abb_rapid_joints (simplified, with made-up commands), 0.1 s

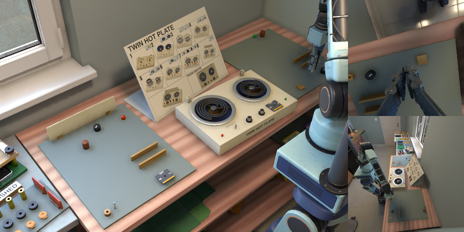R joints 38 41 -16 96 15 45 -62, 367 -408 103, 1 -1 -100, 0 100 -1, 4. Torso joints 440. Base. Camera -357 913 1085, 58 -47 -67, -64 -77 -1
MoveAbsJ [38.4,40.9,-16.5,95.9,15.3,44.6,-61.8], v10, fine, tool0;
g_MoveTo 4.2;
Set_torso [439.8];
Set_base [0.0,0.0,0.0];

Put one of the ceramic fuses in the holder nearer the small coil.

MoveAbsJ [33.6,34.9,-16.7,105.7,14.4,41.4,-58.3], v400, fine, tool0;
g_MoveTo 0.1;
